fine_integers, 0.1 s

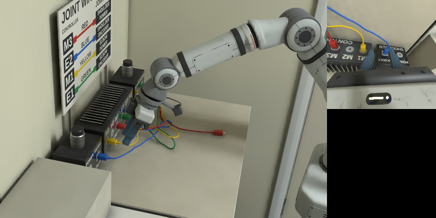R 649 391 108, 37 22 -90, -51 86 0, 36. Camera 103 1393 868, 35 -79 -50, -90 -43 6
64873,39137,10751,-7145,26150,1595,3582

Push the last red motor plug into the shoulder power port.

63149,35843,10929,-10119,25363,2289,3582
